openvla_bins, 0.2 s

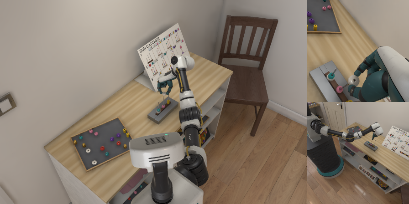R 60 -56 1583, -3 79 61, -98 -14 13, 10, tips 15 28 124, 15 62 125, 7 45 63, -10 42 56, -22 41 51. Base. Camera 2063, 0 -70 -72

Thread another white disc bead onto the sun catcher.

128 130 130 128 128 128 0 128 128 128 128 128 128 128 128 128 128 128 128 128 128 128 128 128 128
